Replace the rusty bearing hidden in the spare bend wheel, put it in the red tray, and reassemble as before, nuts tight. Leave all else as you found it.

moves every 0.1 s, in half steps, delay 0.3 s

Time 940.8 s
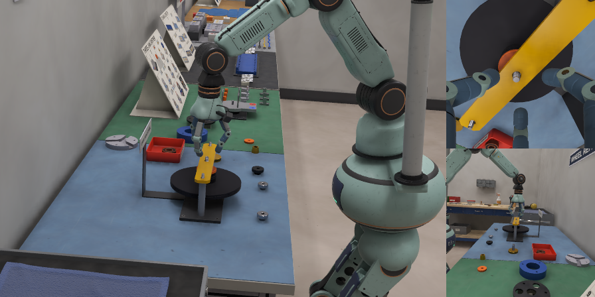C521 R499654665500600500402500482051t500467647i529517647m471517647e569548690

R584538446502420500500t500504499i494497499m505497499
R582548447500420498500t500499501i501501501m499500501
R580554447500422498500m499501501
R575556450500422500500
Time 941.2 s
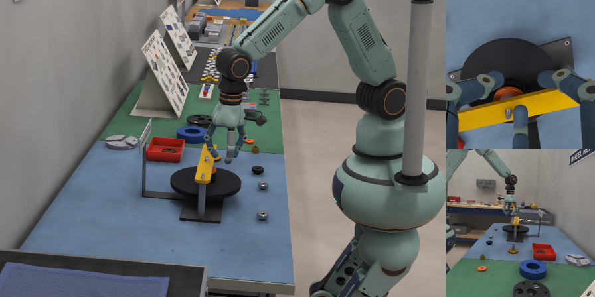C521 R515657655499600500428500431043t500471646i526515646m474515646e577543687

R566554456500420500500t500499500
R554550465500420498500
R539548475500422498500
R523540485500430500500
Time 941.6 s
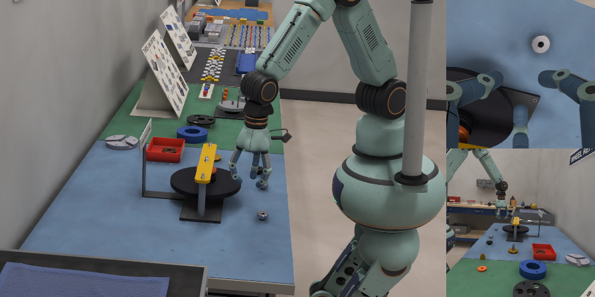C521 R531669644499600500480500402044t500470647i526515647m474515647e579543681

R513532493500446500500
R503520497498468500500
R500510500498486500500
hold
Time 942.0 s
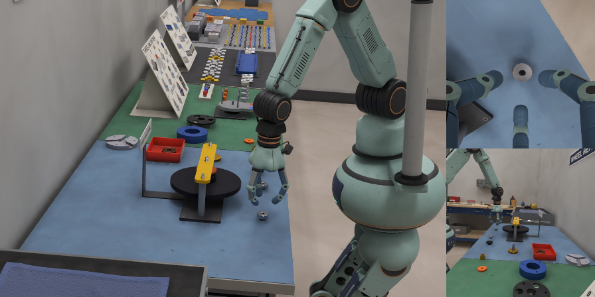C521 R539678639500600501534501406045t500469647i527515647m474515647e578546675

hold
hold
R500510500t500501500i499499500m501499500
R500522500
R498530500
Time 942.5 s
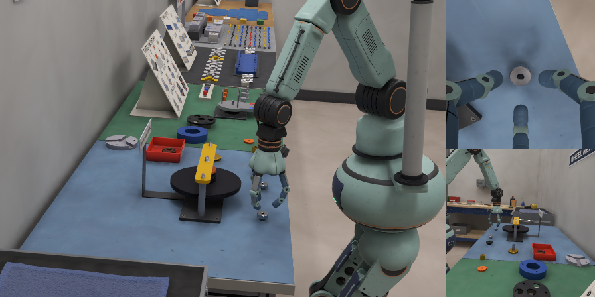C521 R539680639500600500544500410045t500469647i527515647m474515647e577547674

R498532500
R500528500
R502522502t500506500i495497500m505497500
R500514500
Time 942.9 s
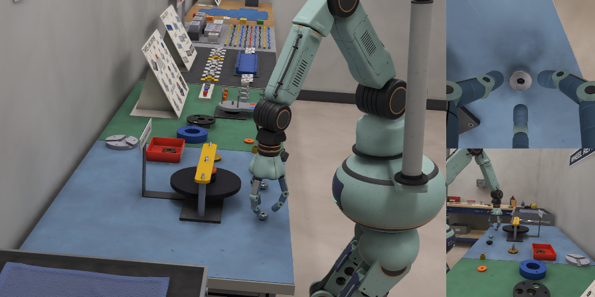C521 R539684639500600500543500410043t500470647i526515647m475515647e574549672

R500508500t500506500i495497500m505497500
R500504500t500506500i495497500m505497500
Rt500502499i497499499m503498499
Rt500507497i491495496m508495496
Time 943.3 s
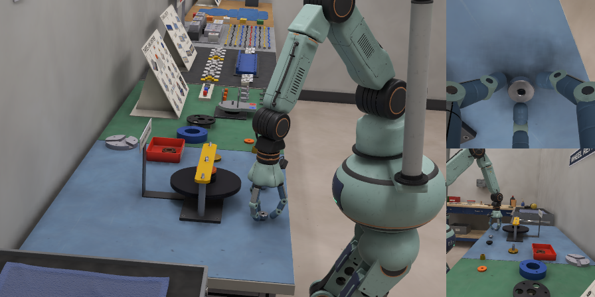C521 R539689639500600500543500410035t500475647i522513647m478513647e572552670

Rt500510496i487493494m512493494
Rm511494495
Ri489493495
R500498500
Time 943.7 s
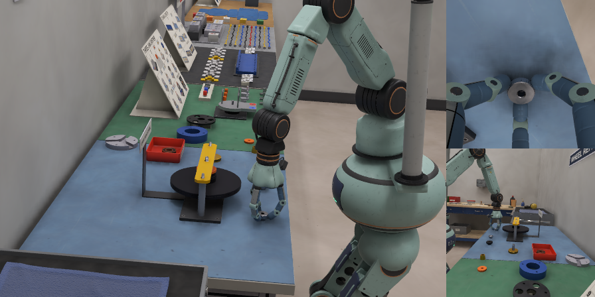C521 R539690639500600500543500410026t500479646i519511646m482510646e572552670

R500486500i490493495
R500472500500498500500
R492458500502492500500
R479444499502482500500t500510496i488492494m512494494
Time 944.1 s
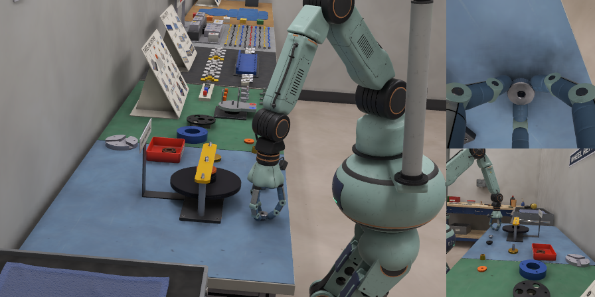C521 R539690639500600500543500410024t500480646i518511646m483510646e572552670

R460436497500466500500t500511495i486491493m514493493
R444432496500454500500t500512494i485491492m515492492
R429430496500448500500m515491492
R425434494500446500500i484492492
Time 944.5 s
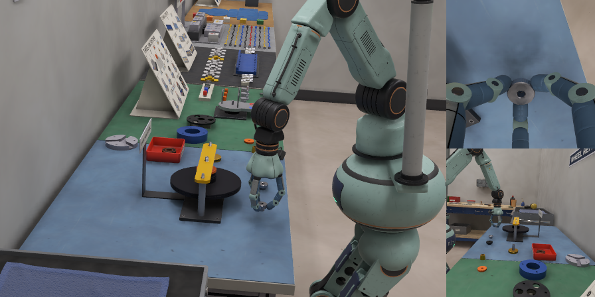C521 R537681639500600500549500413024t500480646i518510646m483510646e575548673

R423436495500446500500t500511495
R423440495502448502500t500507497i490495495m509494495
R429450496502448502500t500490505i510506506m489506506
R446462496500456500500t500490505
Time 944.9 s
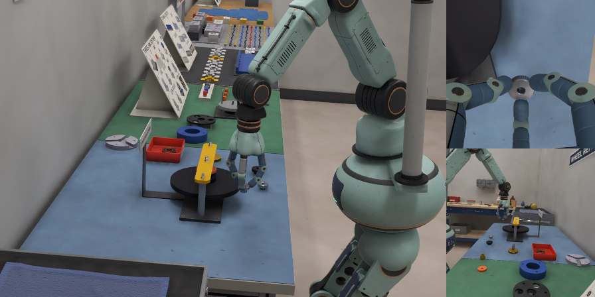C521 R523666638500600500578500437011t500486643i512506643m489507643e576546677

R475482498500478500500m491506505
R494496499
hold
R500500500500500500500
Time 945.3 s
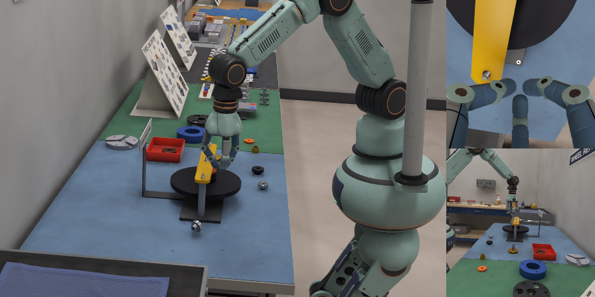C521 R508655637501600500595499470015t500483645i513507645m487507645e572549678

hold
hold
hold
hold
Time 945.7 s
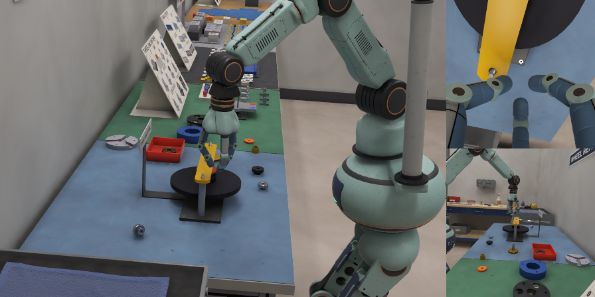C521 R507655637501600500596500472022t500481646i516509646m484509646e571549678

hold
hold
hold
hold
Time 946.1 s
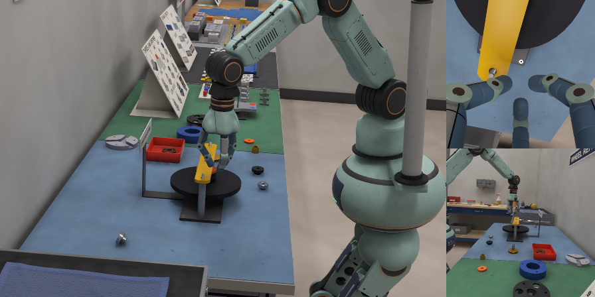C521 R507655637501600500596500472022t500481646i516509646m484510646e571549678

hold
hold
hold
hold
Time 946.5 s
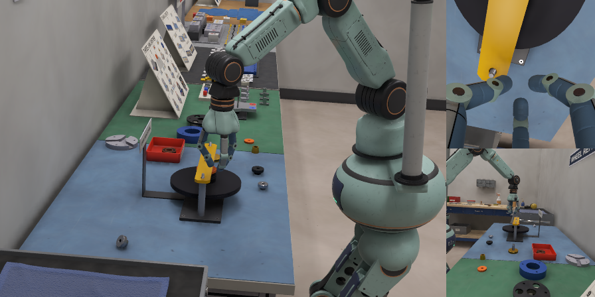C521 R507655637501600500596500472022t500481646i516509646m484510646e571549678

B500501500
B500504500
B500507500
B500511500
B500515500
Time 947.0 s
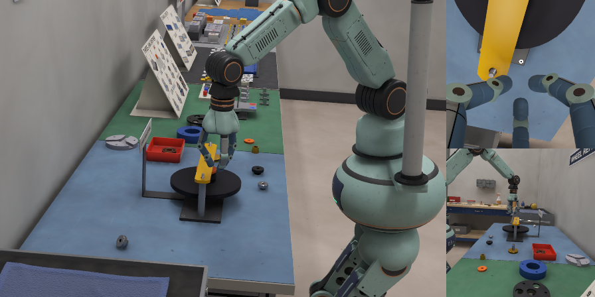C521 R507655637501600500596500472022t500481646i516509646m484510646e571549677

B500518500
B500521500
B500524500
B500527500
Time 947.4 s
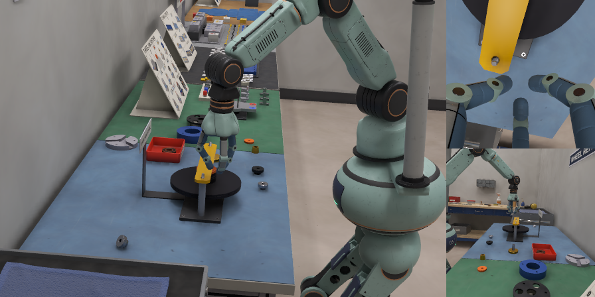C521 R507655631501600500596500472022t500481646i516509646m484510646e571549673

B500530500
B500532500
B500534500
B500535500
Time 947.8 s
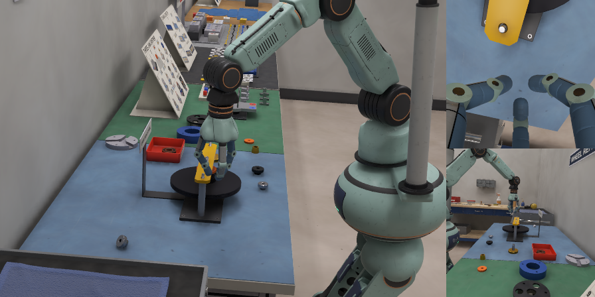C521 R506655621501600500596500472022t500481646i516509646m484510646e570549663

B501537500
B501538500
B500538499
B500539499
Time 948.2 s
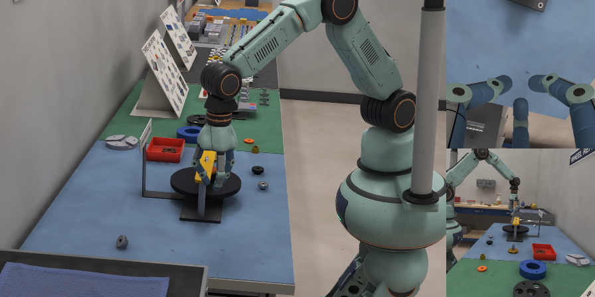C521 R505655606501600500596500472022t500481646i516509646m484510646e569549648

B500539500
B500539500
B500537500
B500536500
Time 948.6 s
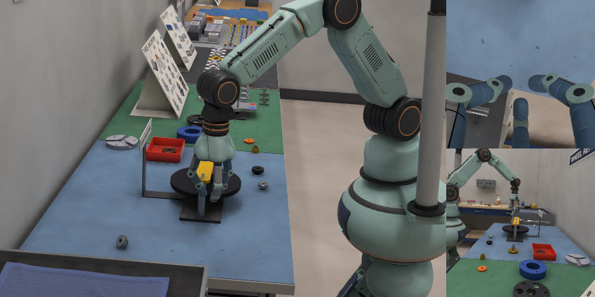C521 R504655589501600500596500472022t500481646i516509646m484510646e568549632

B500535500
B500534500
B500531500
B500529500
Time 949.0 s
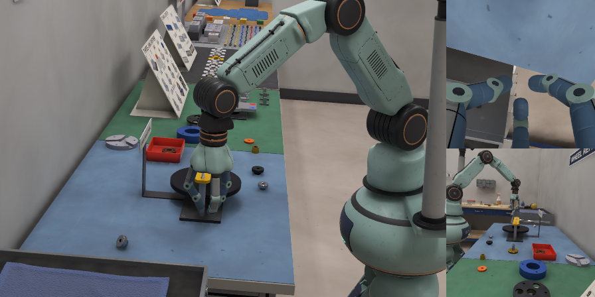C521 R503655573501600500596500472022t500481646i516509646m484510646e567549615

B500526500
B500524500
B500520500
B500517500
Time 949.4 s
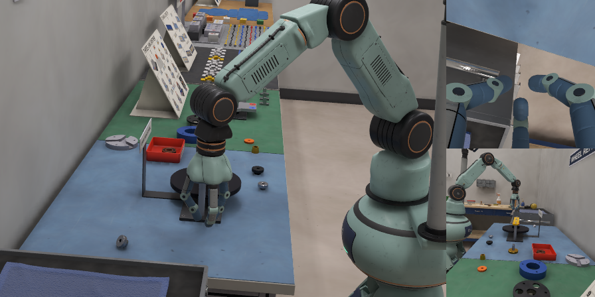C521 R502655559501600500596500472022t500481646i516509646m484510646e566549601

B500514500
B500510500
B500507500
hold
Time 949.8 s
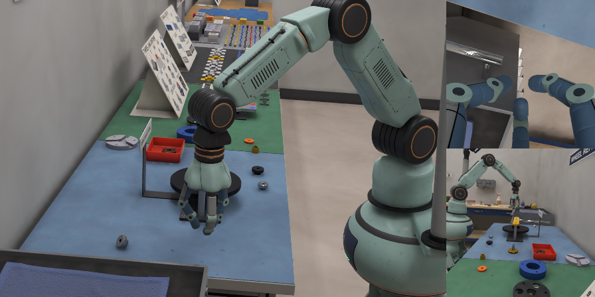C521 R501655551501600500596500472022t500481646i516509646m484510646e566549592

hold
hold
R495488505500520500500t500490500i509505500m491505500
R490480509500542500500t500488500i511507500m489506500
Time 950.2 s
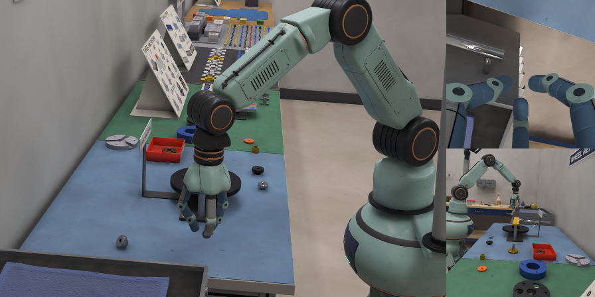C521 R501655548501600500596500472022t500481646i516509646m484510646e565549589

R479484517500564500500
R469496526500582500500
R465504528500592498500
R465510528498592500500
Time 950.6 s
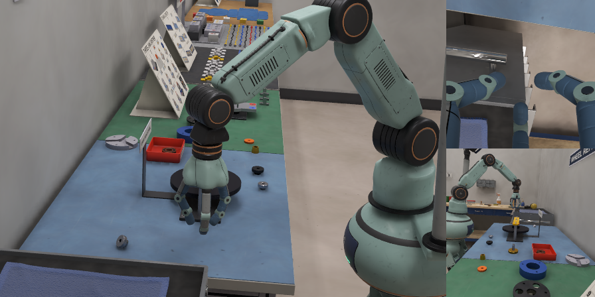C521 R500652550500600500588500452041t500471646i524514646m476514646e566549590

R465514526500592500500
R465514528500592500500
R465516528500592500500
R467516528500592500500
